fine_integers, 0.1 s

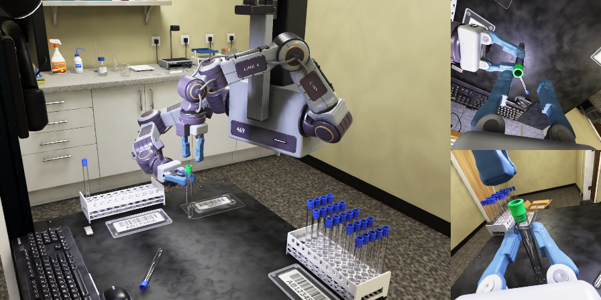R 394 -17 184, 4 100 0, 100 -4 0, 14. L 390 3 263, 1 0 -100, 0 100 0, 34. Base. Camera 1114 764 673, -70 -62 -35, -67 74 1
39426,-1663,18396,-12409,-11935,-12339,1403,39042,277,26337,-29,31349,-21,3377,0,0,0

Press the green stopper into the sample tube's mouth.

40114,-3114,18696,-12920,-11586,-12849,0,37811,4947,29037,-8,31398,-19,3377,5,5,1
